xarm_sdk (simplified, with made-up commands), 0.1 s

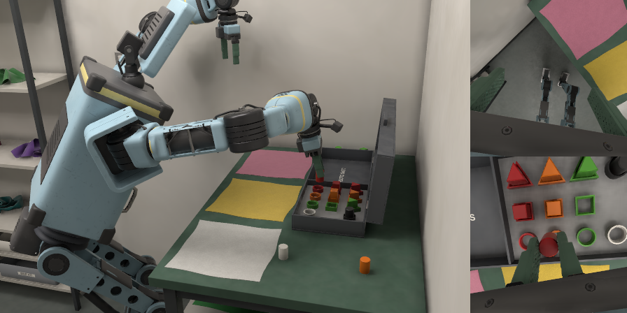R 618 -299 120, 22 -12 -97, -50 -86 0, 23. L 517 193 393, 1 0 -100, 0 -100 0, 110. Base. Camera -47 -1478 718, 30 88 -37, 94 -34 -5
right.set_servo_cartesian([617.8, -299.5, 119.9, -179.7, -14.7, -30.3])
right.set_gripper_position(179)
left.set_servo_cartesian([517.5, 192.8, 392.9, -179.8, -0.3, 0.0])
left.set_gripper_position(850)
base.move(0.0, 0.0, 0.0)

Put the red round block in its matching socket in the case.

right.set_servo_cartesian([631.0, -266.7, 112.9, -179.5, -14.9, -30.2])
right.set_gripper_position(140)
left.set_servo_cartesian([517.2, 192.8, 392.4, -179.7, -0.3, 0.1])
